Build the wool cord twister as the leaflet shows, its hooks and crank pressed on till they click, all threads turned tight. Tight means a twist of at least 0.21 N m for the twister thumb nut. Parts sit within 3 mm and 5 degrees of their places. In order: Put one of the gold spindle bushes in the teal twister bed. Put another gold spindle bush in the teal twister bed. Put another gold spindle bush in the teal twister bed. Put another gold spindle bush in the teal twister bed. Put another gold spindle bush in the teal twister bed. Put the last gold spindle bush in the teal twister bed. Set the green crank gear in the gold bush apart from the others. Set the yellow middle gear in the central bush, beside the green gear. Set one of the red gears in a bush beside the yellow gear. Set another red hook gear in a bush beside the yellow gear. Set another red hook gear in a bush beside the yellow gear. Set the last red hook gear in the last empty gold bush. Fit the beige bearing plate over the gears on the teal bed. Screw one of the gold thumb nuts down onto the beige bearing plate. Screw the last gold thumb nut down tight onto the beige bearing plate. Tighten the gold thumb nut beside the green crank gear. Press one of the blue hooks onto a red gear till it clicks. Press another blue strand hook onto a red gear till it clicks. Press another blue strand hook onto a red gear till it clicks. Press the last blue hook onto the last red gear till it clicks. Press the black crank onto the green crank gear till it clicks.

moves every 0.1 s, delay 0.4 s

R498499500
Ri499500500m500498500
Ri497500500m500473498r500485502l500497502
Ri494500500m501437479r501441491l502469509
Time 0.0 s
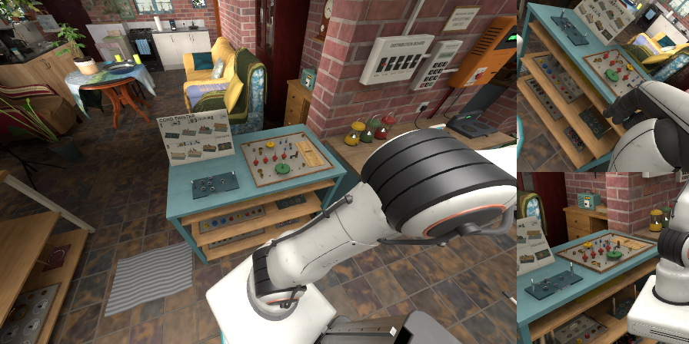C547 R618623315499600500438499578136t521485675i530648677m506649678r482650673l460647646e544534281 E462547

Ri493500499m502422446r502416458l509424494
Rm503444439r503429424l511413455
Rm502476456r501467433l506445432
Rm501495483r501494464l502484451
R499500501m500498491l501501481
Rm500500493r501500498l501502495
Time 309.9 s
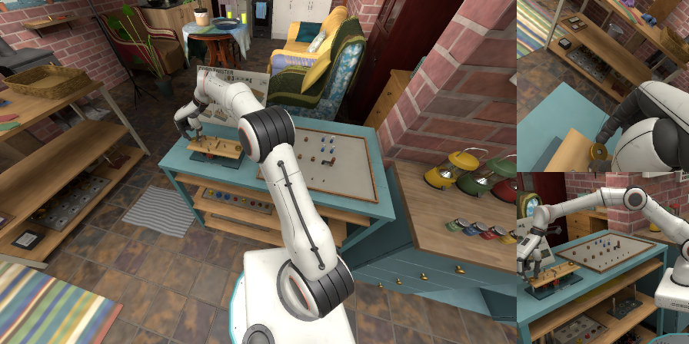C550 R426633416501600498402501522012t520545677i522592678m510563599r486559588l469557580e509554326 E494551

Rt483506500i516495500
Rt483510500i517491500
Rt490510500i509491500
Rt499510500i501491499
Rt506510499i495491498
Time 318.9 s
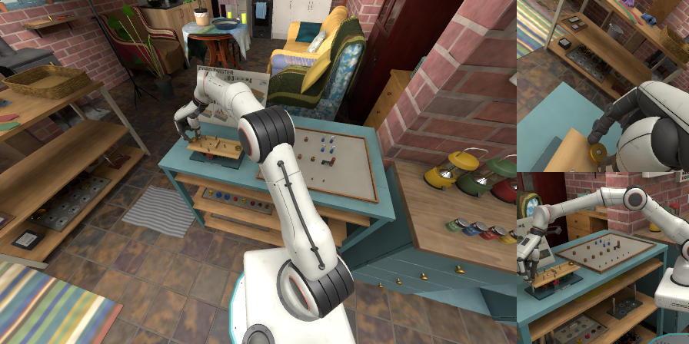C550 R426633416501600498402502522000t504553677i537584678m510563599r486559588l469557580e509554326 E494551

Rt513507498i493495498
Rt512508498i495494498
Rt506500499i496502500
Rt503497499i498505500
Rt501496499i499506500
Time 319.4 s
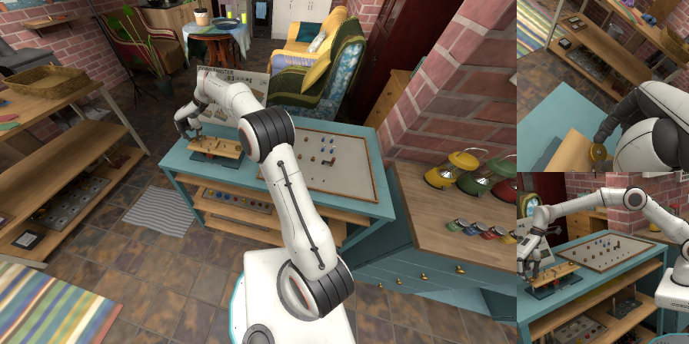C550 R426634416501600498402501522010t515546677i526590678m510563599r486559588l469557580e509554326 E494551

Rt497497500i503504500
Rt490501500i511500500
Rt483506500i516494500
Rt483510500i516491500
Rt490510500i509491500
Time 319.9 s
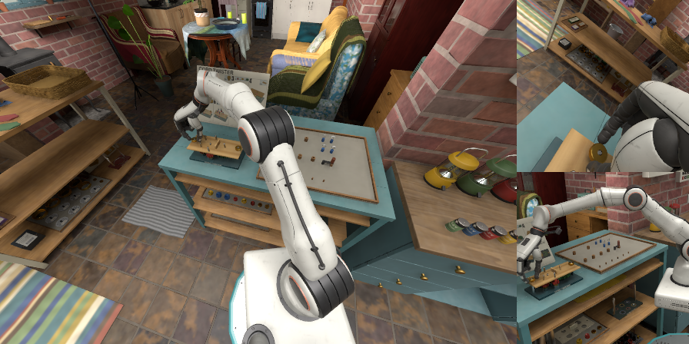C550 R426633416501600498402501522018t519541676i524596678m510563599r486559588l469557580e509554326 E494551

Rt499510500i501491499
Rt506510499i496491498
Rt508509499i495491498
Rt508505500i496496499
Rt509504500i496497499
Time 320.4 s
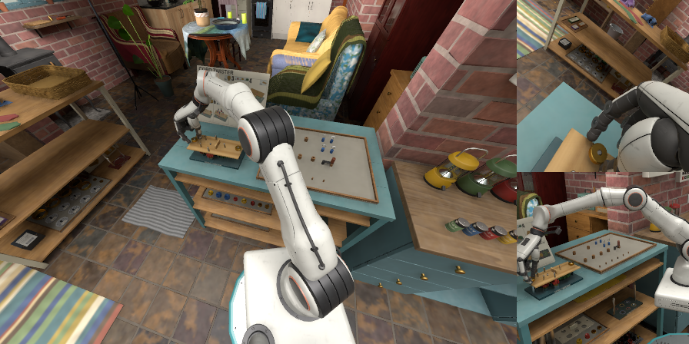C550 R426633416501600498402502522001t501552677i541586678m510563599r486559588l469557580e509554326 E494551

Rt510503499i495498498
R501499499t512503498i494498498
Rt513504498i493497498
Rt513505498i492497498
Rt513506498i493496498
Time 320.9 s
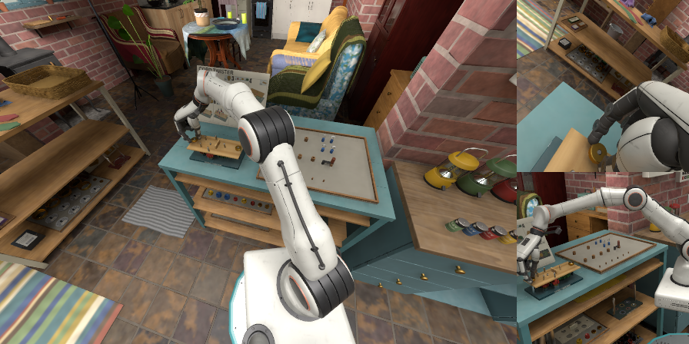C550 R426633416501600498402502522001t505552677i536585678m510563599r486559588l469557580e509554326 E494551

Rt512508498i494494498
Ri496493499
Rt504498500i497503501
Rt502496500i498506500
Rt500496500i501505500
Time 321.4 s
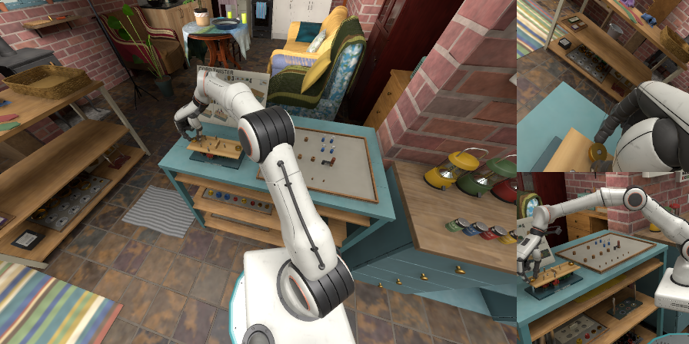C550 R426634416501600498402501522010t517546677i525591677m510563599r486559588l469557580e509554326 E494551

Rt493499500i508502500
Rt485503500i514497500
Rt482508500i517492500
Rt487510500i512491500
Rt496510499i505491499
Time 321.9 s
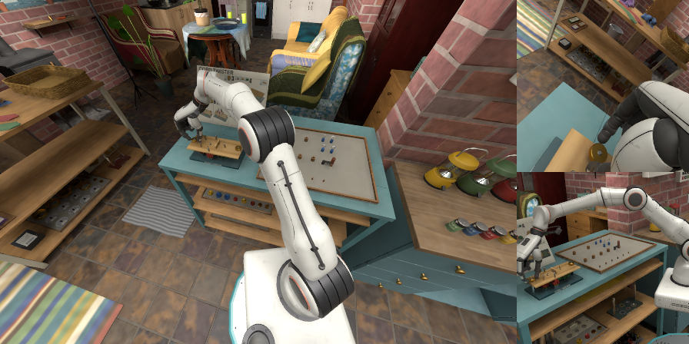C550 R426634416501600498402501522017t519542677i524596678m510563599r486559588l469557580e509554326 E494551

Rt504510499i498491498
Rt507510499i494491498
Rt508506500i495495499
Rt508505500
Rt510504499i496497498
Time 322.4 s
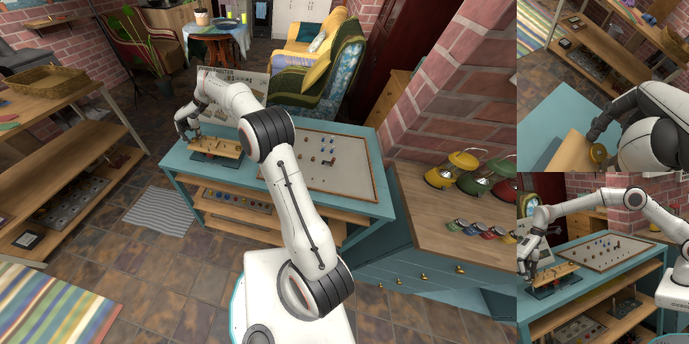C550 R426634416501600498402502522000t502553677i541584677m510563599r486559588l469557580e509554326 E494551

Rt511504498i495498498
Rt512504498i493498498
Rt513504498i492497498
Rt513506498i492496498
Rt512507498i493495498
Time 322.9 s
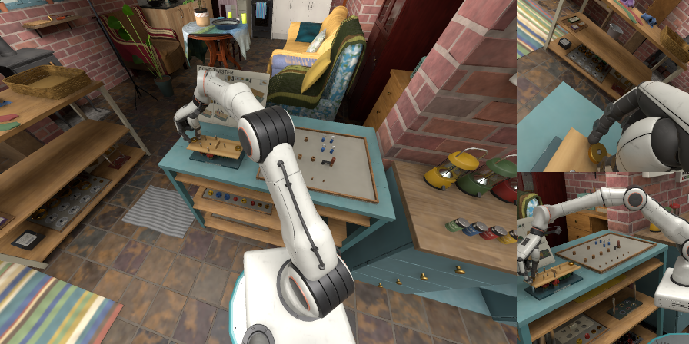C550 R426634416501600498402502522004t507550677i535586677m510563599r486559588l469557580e509554326 E494551

Rt510509498i494494499
Rt505500500i496502501
Rt503497499i498505500
Rt501496500i500505500
Rt496497500i505503500
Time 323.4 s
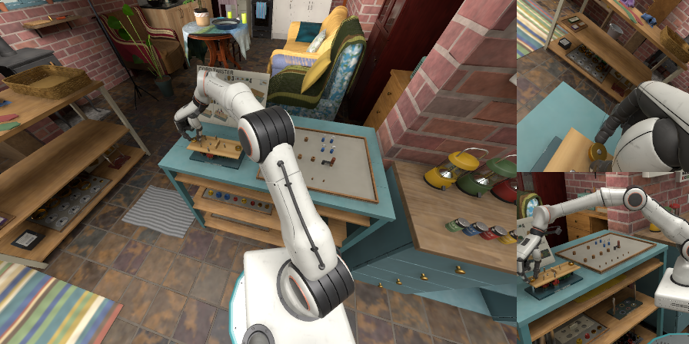C550 R426634416501600498402501522011t519545677i522591678m510563599r486559588l469557580e509554326 E494551

Rt488501500i512499500
Rt482507500i517494500
Rt483510500i515491500
Rt492510499i508491499
Rt502510499i500491499
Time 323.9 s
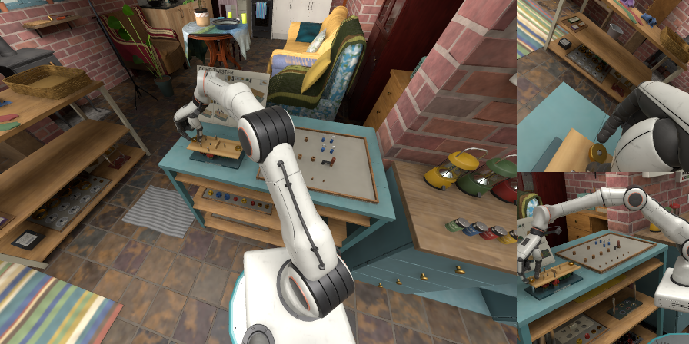C550 R426634416501600498402502522016t513542677i530595678m510563599r486559588l469557580e509554326 E494551

Rt507510499i495491498
Rt509506500i495493499
Ri496496499
Rt509504500i496497499
Rt510503499i495497498
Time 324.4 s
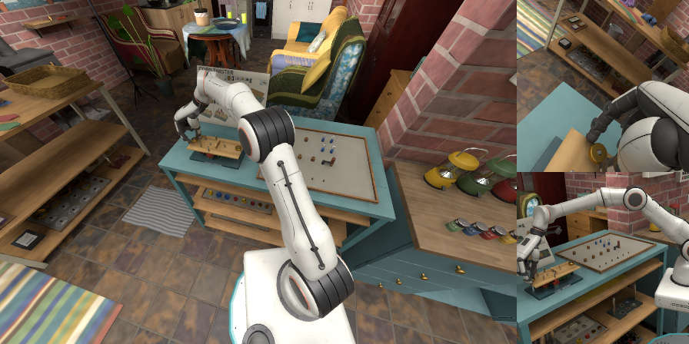C550 R426634416501600498402502522000t502554677i540583677m510563599r486559588l469557580e509554326 E494551

Rt511503499i493498498
Rt512504498i492497498
Rt513505498i492497498
Rt513507498i493495498
Rt512508498i494494498
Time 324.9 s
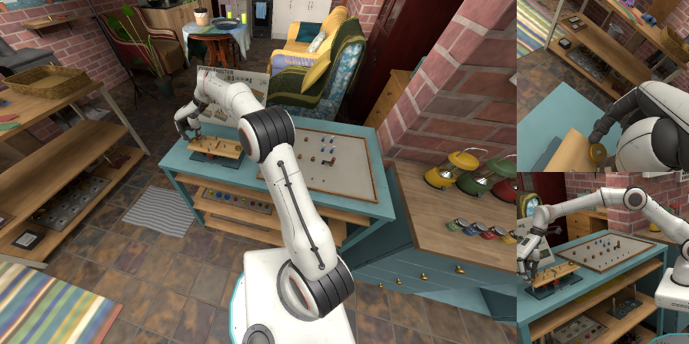C550 R426634416501600498402502522004t507550677i534586678m510563599r486559588l469557580e509554326 E494551

Rt507500500i496502500
Rt504498499i497504500
Rt502496499i499506500
R501499499t498497499i502504500
Rt491499500i509501500
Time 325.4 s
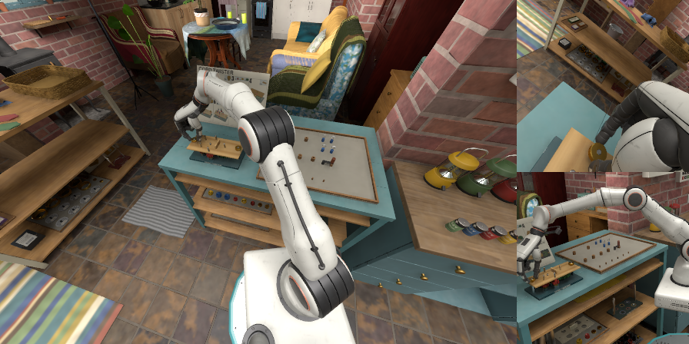C550 R426634416501600498402501522012t520545677i523592678m510563599r486559588l469557580e509554326 E494551

Rt484505500i516495500
Rt482509500i517491500
Rt488510500i511491500
Rt497510500i502491499
Rt505510499i496491498
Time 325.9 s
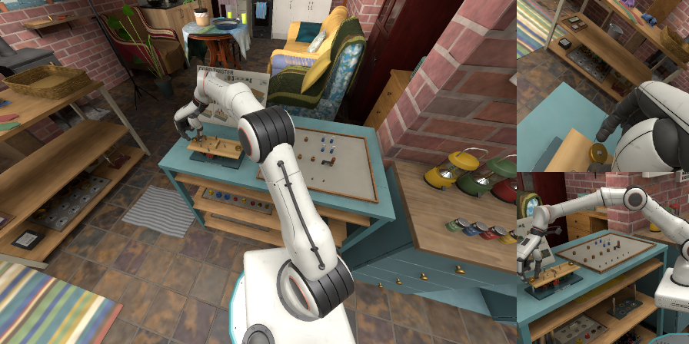C550 R426634416501600498402502522016t512542677i531595678m510563599r486559588l469557580e509554326 E494551

Rt508510499i494491498
Rt509505500i496495499
Rt509504500i497497499
Rt510503499i496497498
Rt511504499i494498498
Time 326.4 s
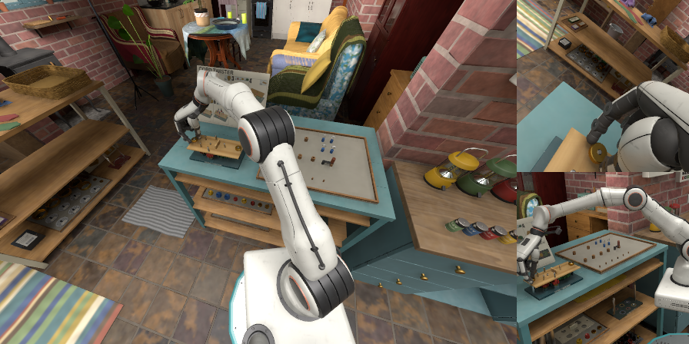C550 R426634416501600498402502522000t502554677i539583677m510563599r486559588l469557580e509554326 E494551

Rt512504498i492498498
Rt513505498i492497498
Rt513506498i492496498
Rt512507498i493494499
Rt510508498
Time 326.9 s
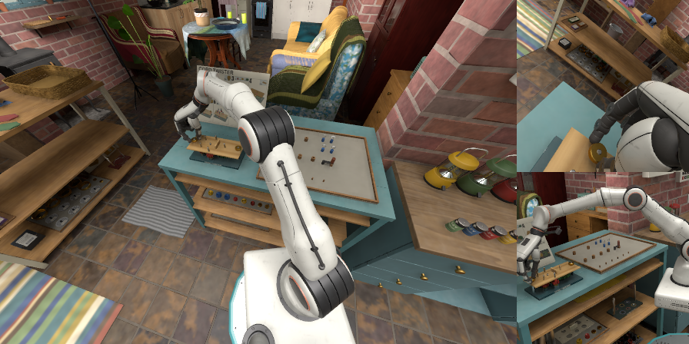C550 R426634416501600498402502522005t508549677i533588678m510563599r486559588l469557580e509554326 E494551

Rt505499499i497502500
Rt502496500i499505500
Ri500506500
Rt494498500i506503500
Rt486502500i513498500
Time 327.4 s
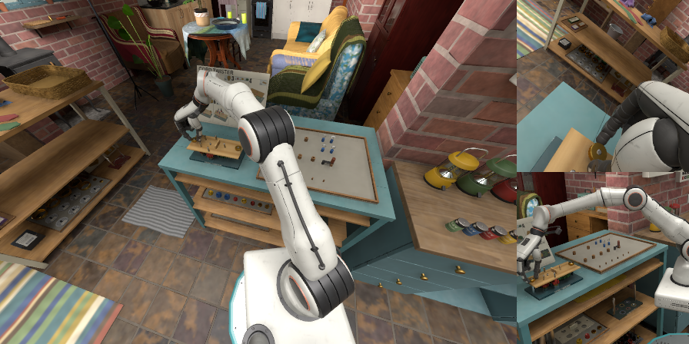C550 R426634416501600498402501522011t520545677i522591678m510563599r486559588l469557580e509554326 E494551

Rt482507500i517493500
Rt485510500i514491500
Rt494510499i506491499
Rt503510499i499491499
Rt508510499i495490498
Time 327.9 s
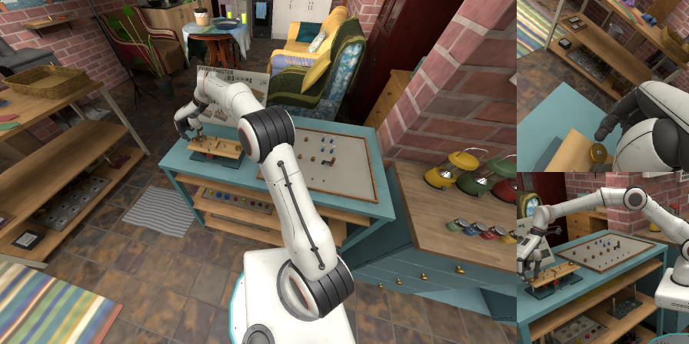C550 R426634416501600498402502522013t508544677i535593678m510563599r486559588l469557580e509554326 E494551

Rt508506500i495494499
Rt508505500
Rt509504499i496497498
Rt510504499i494497498
Rt512503499i493498498
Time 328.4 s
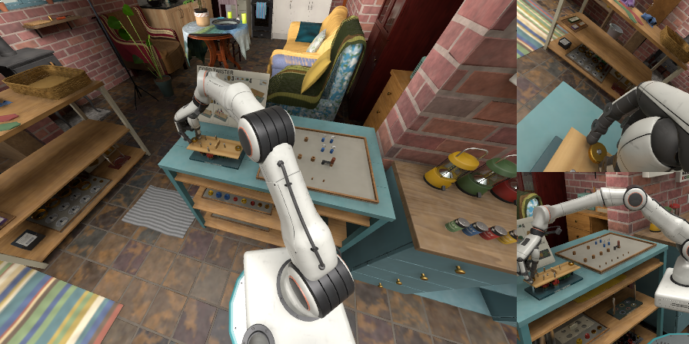C550 R426634416501600498402502522000t503554677i539583678m510563599r486559588l469557580e509554326 E494551

Rt513504498i492497498
Rt513505498i492496498
Rt513507498i493495498
Rt511508498i494494498
Rt506500500i496502500
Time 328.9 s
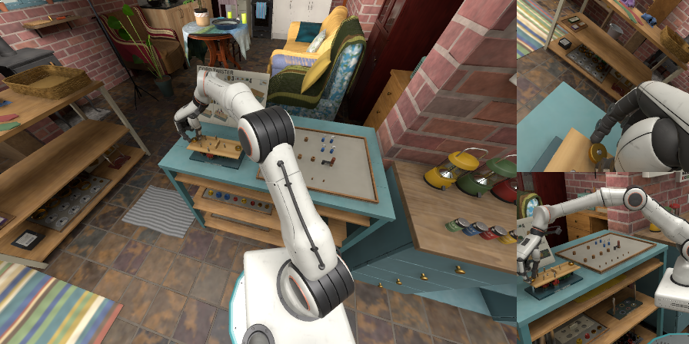C550 R426634416501600498402502522007t510548677i531588678m510563599r486559588l469557580e509554326 E494551

Rt503497499i498504500
Rt502496499i500505500
Rt497497499i504504500
Rt489500500i510500500
Rt483506500i516495500
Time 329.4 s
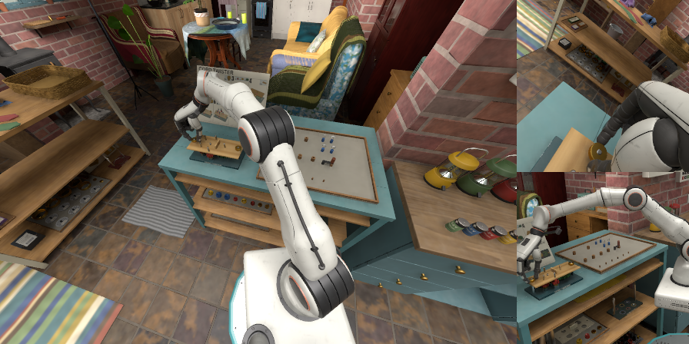C550 R426634416501600498402501522014t521544677i522593678m510563599r486559588l469557580e509554326 E494551

Rt483510500i516491500
Rt490510500i509491500
Rt499510500i501491499
Rt506510499i496491498
Rt508509499i495491498
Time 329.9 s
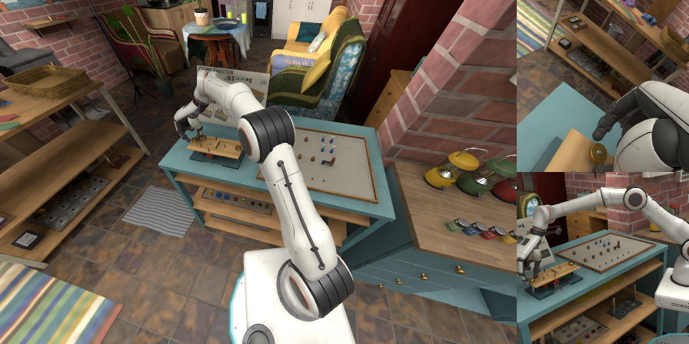C550 R426634416501600498402502522010t504546677i538591678m510563599r486559588l469557580e509554326 E494551

Rt508505500i496496499
Rt509504500i496497499
Rt510503499i495498498
Rt512503499i494498498
Rt512504498i492497498
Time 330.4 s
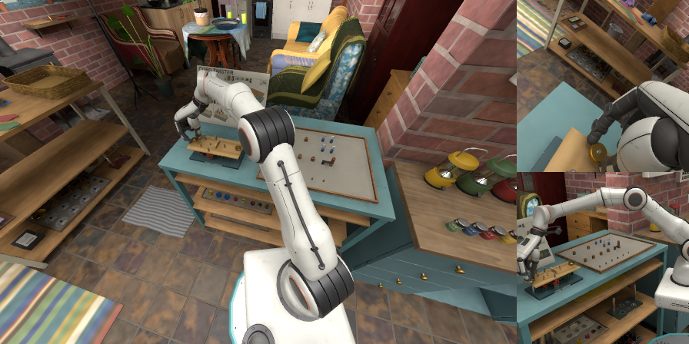C550 R426634416501600498402502522000t503554677i538583678m510563599r486559588l469557580e509554326 E494551

Rt513505498i492497498
Rt513506498i493495498
Rt512508497i494494498
Rt510509498
Rt504499499i497503500
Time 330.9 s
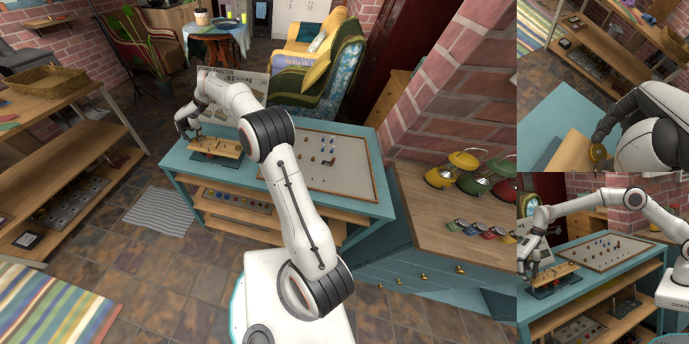C550 R426634416501600498402502522009t513547677i528590678m510563599r486559588l469557580e509554326 E494551

Rt502496500i499506500
Rt499496500i501505500
Rt492498500i507502500
Rt485503500i514497500
Rt482508500i517492500
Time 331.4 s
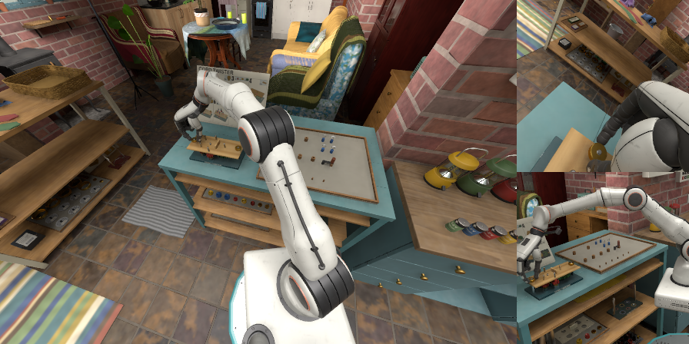C550 R426634416501600498402501522015t521543677i522595678m510563599r486559588l469557580e509554326 E494551

Rt487510500i512491500
Rt496510500i505491500
Rt504510499i497491499
Rt508510499i495491498
R501499499t508506500i495494499
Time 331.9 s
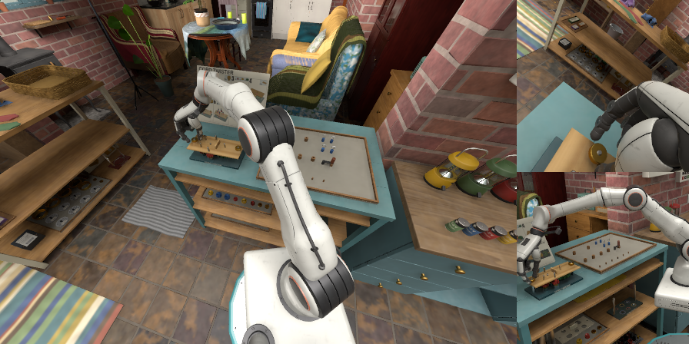C550 R426634416501600498402502522007t502548677i540589678m510563599r486559588l469557580e509554326 E494551

Rt508504500i496496499
Rt509504499i495497498
Rt511504499i495498498
Rt512504498i493498498
Rt513505498i493497498
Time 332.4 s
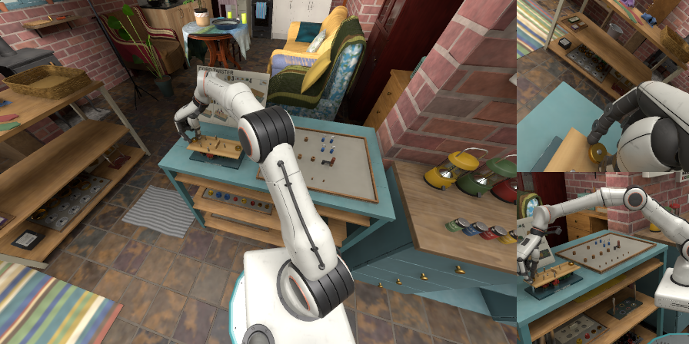C550 R426634416501600498402501522000t504552677i537584678m510563599r486559588l469557580e509554326 E494551

Rt513506498i492496498
Rt512507498i493495498
Rt510508497i494494498
Rt505499499i496502500
Rt503497499i498505500
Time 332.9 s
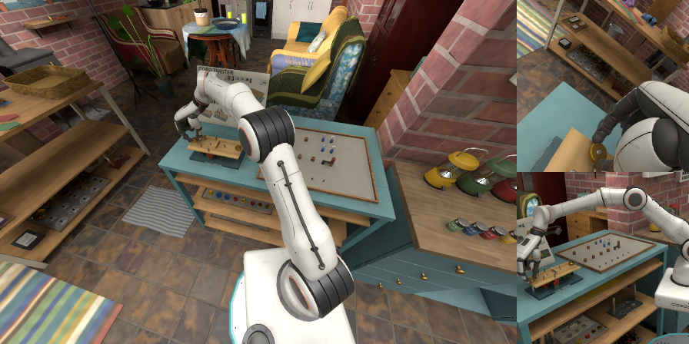C550 R426634416501600498402501522009t515546677i527590678m510563599r486559588l469557580e509554326 E494551

Rt501496500i500506500
Rt496498500i505504500
Rt488501500i512499500
Rt482507500i517493500
Rt483510500i515490500
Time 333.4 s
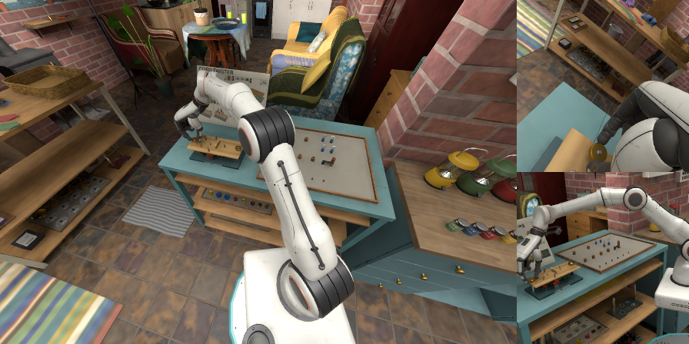C550 R426634416501600498402501522015t521543676i522595678m510563599r486559588l469557580e509554326 E494551

Rt492510500i508491500
Rt502510500i500491499
Rt508510499i495491498
Rt509506500
Ri496496499
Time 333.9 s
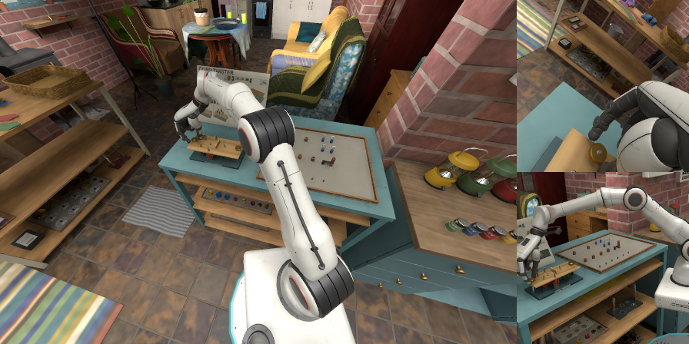C550 R426634416501600498402502522004t500550677i542587678m510563599r486559588l469557580e509554326 E494551

Rt509504500i496497499
Rt510503499i494497498
Rt512503498i493498498
Rt513504498i492497498
Rt513505498i492497498
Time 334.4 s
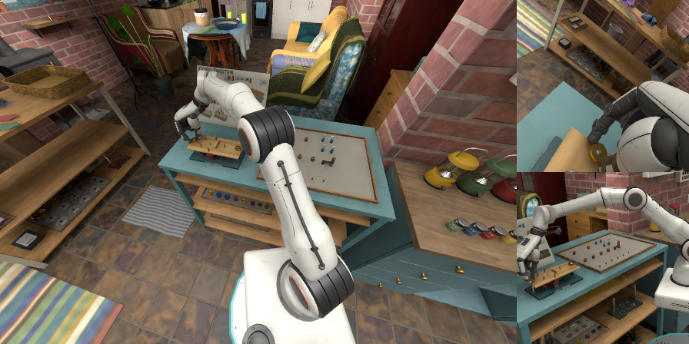C550 R426634416501600498402502522000t504553677i538584678m510563599r486559588l469557580e509554326 E494551

Rt514506498i493496498
Rt513507498i494495498
Rt509508498
Rt507505499i498497499
Rt506499500i499503500
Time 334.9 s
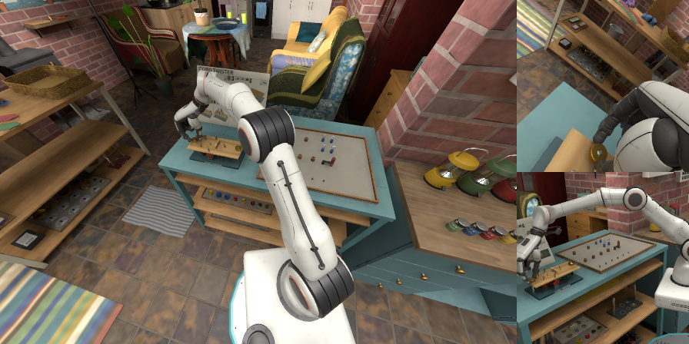C550 R426634416501600498402502522009t512547676i527590677m510563599r486559588l469557580e509554326 E494551

Rt506495500i499506500
Rt504496500
hold
hold
hold
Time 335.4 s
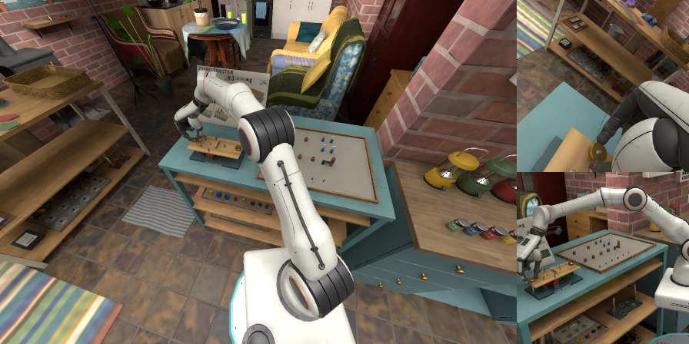C550 R426634416501600498402502522014t520543677i522594677m510563599r486559588l469557580e509554326 E494551

hold
Rt500498500i499499500m499500503r500499502l500499502
Rt500497500i499498501m499498506r500500503l500500502
Rt500496500i499499501l500500502
R501498499t501495500i500501500m500500503r500500503l501500502
R501496499m500500501
R501492499r500499502
R501487499t500499500m500500501r500499501l500499501
